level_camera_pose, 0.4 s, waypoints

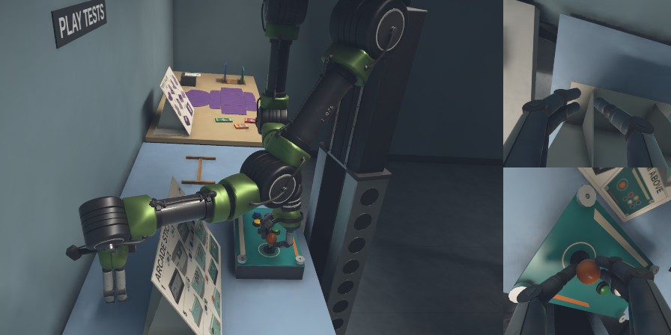R 121 715 928, -27 93 26, -68 -38 63, 27, tips 0 -22 146, 12 20 146, -12 23 147. L -232 629 607, 0 100 0, -23 0 97, 18, tips 0 18 145, 12 -17 146, -12 -17 146. Base. Camera 820, 4 46 89, 100 -8 0
R530679482473593526432462563027t500500500i500500500m500500500 L442657402500600500477500597018t500500500i500500500m500500500 B500500500

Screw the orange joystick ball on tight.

R530677482469593521423462551046t500487500i500515500m500512500
